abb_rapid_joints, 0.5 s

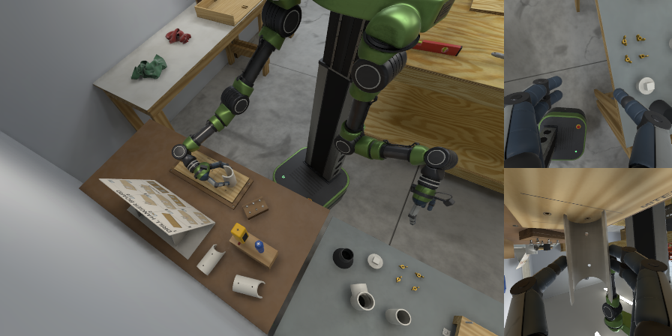R joints 1 42 37 70 -93 150, 585 -45 932, -68 60 -42, -66 -75 0, 56, tips 0 -37 145, 12 37 147, -12 36 147. L joints 97 -6 130 47 -101 97, 130 606 966, 5 37 -93, 100 2 6, 76, tips 0 47 146, 12 -46 147, -12 -46 147. Torso joints 642. Base. Camera 744 519 1907, -24 -46 -86, -78 62 -11
T_ROB_R: MoveAbsJ [1.1,42.1,36.5,70.4,-92.6,150.3], vmax, fine, tool0;
T_ROB_R: g_MoveTo 56.2;
T_ROB_R: Set_thumb [0.0,-36.8,145.4];
T_ROB_R: Set_index [11.5,36.8,147.0];
T_ROB_R: Set_middle [-11.5,36.0,146.8];
T_ROB_L: MoveAbsJ [96.5,-6.0,130.4,46.5,-101.5,96.5], vmax, fine, tool0;
T_ROB_L: g_MoveTo 75.5;
T_ROB_L: Set_thumb [0.0,47.0,145.7];
T_ROB_L: Set_index [11.5,-45.6,146.8];
T_ROB_L: Set_middle [-11.5,-45.6,146.8];
Set_torso [642.3];
Set_base [0.0,0.0,0.0];

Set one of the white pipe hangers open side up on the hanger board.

T_ROB_R: MoveAbsJ [0.8,39.3,46.2,69.9,-95.0,152.9], vmax, fine, tool0;
T_ROB_R: g_MoveTo 39.5;
T_ROB_R: Set_thumb [0.0,-23.7,143.2];
T_ROB_R: Set_index [11.5,25.9,144.7];
T_ROB_R: Set_middle [-11.5,26.8,145.6];
T_ROB_L: g_MoveTo 75.7;
T_ROB_L: Set_thumb [0.0,46.7,145.7];
Set_base [0.0,0.1,0.0];
